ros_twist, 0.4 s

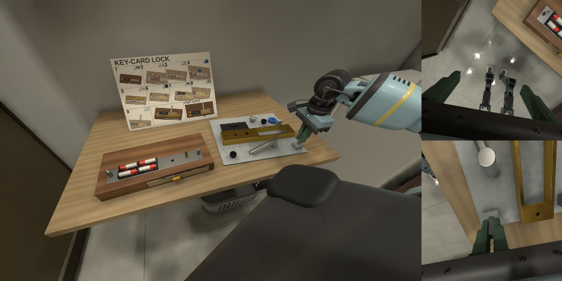R 299 -594 58, 1 0 -100, 87 -50 0, 7. L 404 154 283, 0 0 -100, 0 -100 0, 110. Base. Head -40 43. Camera 198 -54 448, 55 -47 -69, -65 -76 0

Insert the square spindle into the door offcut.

right_twist: {linear: {x: 0.004, y: 0.007, z: 0.058}, angular: {x: 0.00, y: 0.00, z: 0.00}}
right_gripper: {position: 0.000}
left_twist: {linear: {x: 0.000, y: 0.000, z: 0.000}, angular: {x: 0.00, y: 0.00, z: 0.00}}
left_gripper: {position: 0.110}
cmd_vel: {linear: {x: 0.000, y: 0.000}, angular: {z: 0.000}}
head: {pan: 0.00, tilt: 0.00}
